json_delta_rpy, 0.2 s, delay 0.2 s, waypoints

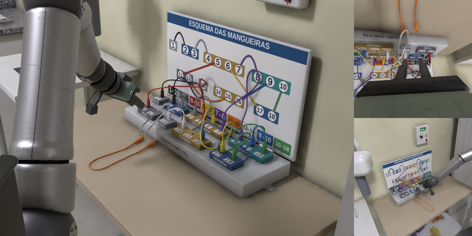R 683 -51 148, 60 -41 -69, 56 83 -1, 28. Base. Camera -427 -232 639, 90 5 -43, 6 -100 1

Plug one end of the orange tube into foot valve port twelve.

{"arm": {"position": {"x": 4.9, "y": 14.0, "z": -30.8}, "rotation": {"roll": 1.3, "pitch": 0.9, "yaw": 4.0}}, "base": {"forward": -0.3, "left": -0.3, "turn_left": 0.0}}
